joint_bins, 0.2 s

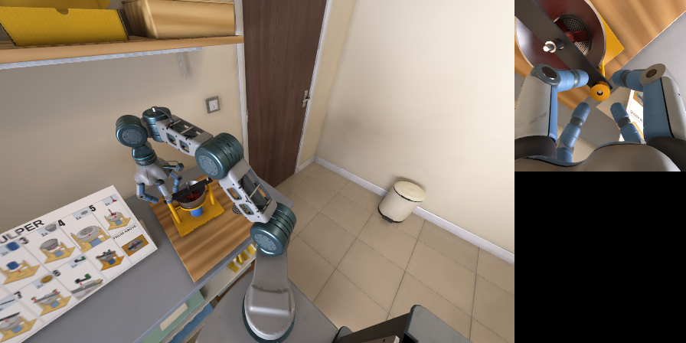R joints 50 -66 32 58 -61 90 -11, 549 55 213, 1 0 -100, 2 100 0, 52, tips 0 -35 158, 35 0 158, 0 36 157, -36 0 158. Torso joints 581. Base. Camera 0 104 701, 54 -52 -66, -70 -72 0

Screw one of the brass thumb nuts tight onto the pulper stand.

113 149 126 130 94 128 67 83 128 128 128 128 128 128 128 128 128 128 128 128 128 128 128 128
